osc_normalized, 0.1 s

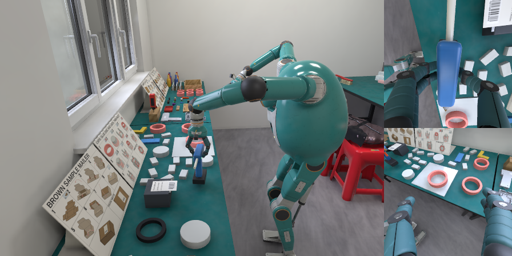R 394 -372 276, 65 45 -61, 57 -82 0, 126, tips 0 -75 146, 12 74 147, -12 74 147. L 507 291 175, -2 2 -100, 100 -2 -2, 30, tips 0 23 145, 12 -24 147, -12 -24 147. Base. Camera 364 1362 761, 14 -91 -39, -99 -14 -4

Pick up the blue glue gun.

[0.000, 0.000, 0.000, 0.000, 0.000, 0.000, -1.00, 0.000, 0.000, 0.000, 0.000, 0.000, 0.000, 0.000, 0.000, 0.000, 0.000, 0.000, 0.000, 0.000, 0.000, 0.000, 0.77, 0.000, 0.000, 0.000, 0.000, 0.000, 0.000, 0.000, 0.000, 0.000, 0.000, 0.000, 0.000]
